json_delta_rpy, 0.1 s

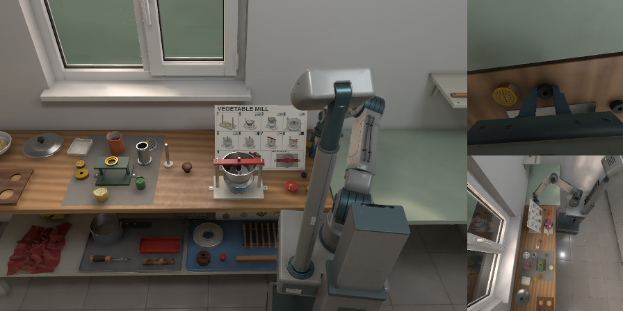R 649 60 18, -2 18 -98, -100 -9 0, 26. Base. Camera -811 312 1272, 74 7 -67, 10 -99 1

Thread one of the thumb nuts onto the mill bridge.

{"arm": {"position": {"x": -2.1, "y": -1.9, "z": 13.9}, "grip": 0.00}}
